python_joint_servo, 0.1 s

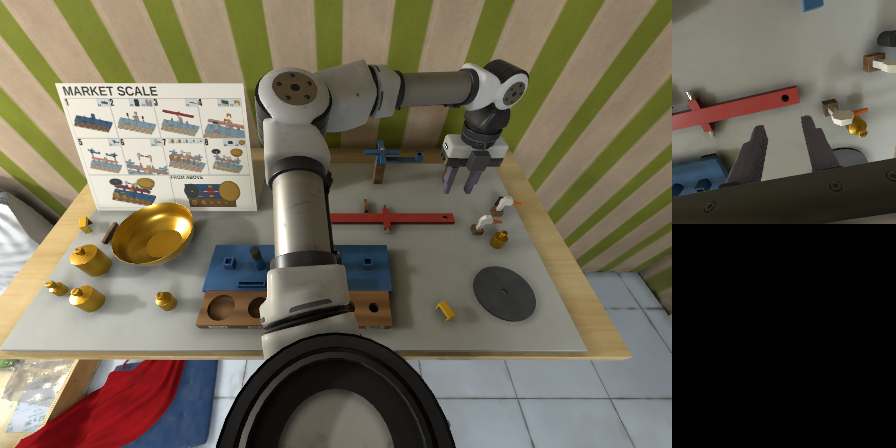R joints -15 107 97 89 69 85 -72, 706 -276 127, -8 0 -100, 0 -100 0, 38. Torso joints 651. Base. Head 0 52. Camera 245 0 585, 61 0 -79, 0 -100 0
arm.servo_j([-0.260, 1.859, 1.690, 1.558, 1.204, 1.487, -1.256])
arm.gripper.move(0.038)
torso.move(0.651)
base.move(0.000, 0.000, 0.000)
head.move(-0.002, 0.909)

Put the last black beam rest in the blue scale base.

arm.servo_j([-0.077, 1.830, 1.730, 1.367, 1.247, 1.477, -1.250])
head.move(-0.003, 0.909)
